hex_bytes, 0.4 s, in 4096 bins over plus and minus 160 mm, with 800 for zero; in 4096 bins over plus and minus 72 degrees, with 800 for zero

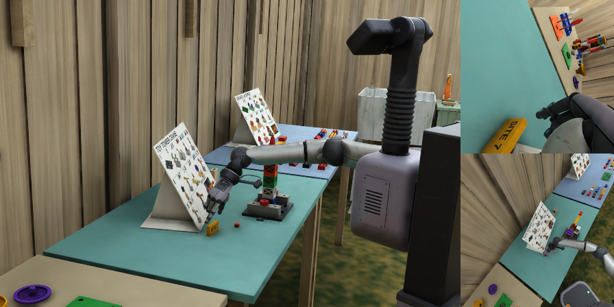R -29 593 1542, -28 95 13, -43 0 -90, 52, tips 12 -6 104, 13 81 106, 5 37 63, -8 34 55. Base. Camera 651, 1 25 97, 100 -4 0

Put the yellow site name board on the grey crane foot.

8358098B08008008007658018528008027DA803800800800800800800800800800
